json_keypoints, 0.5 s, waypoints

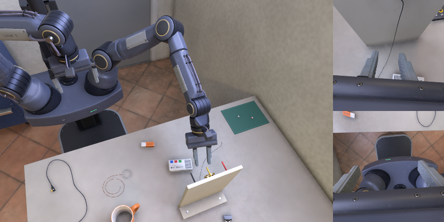R 305 50 394, 0 0 -100, 0 -100 0, 110. L 656 386 162, 64 -12 -76, -28 -96 -8, 38. Base. Camera 886 72 1026, -48 27 -83, 42 91 6
{"right": {"points": [305.0, 49.7, 513.8, 304.8, 114.5, 393.7, 304.8, -15.5, 393.9]}, "left": {"points": [579.0, 400.4, 253.5, 647.4, 357.9, 160.0, 663.6, 413.3, 164.6]}, "base": [0.0, 0.0, 0.000]}

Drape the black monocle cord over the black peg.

{"right": {"points": [305.1, 49.5, 513.7, 305.0, 114.5, 393.7, 305.0, -15.5, 393.8]}, "left": {"points": [611.8, 422.6, 202.3, 624.0, 394.5, 83.7, 647.7, 436.6, 86.1]}}
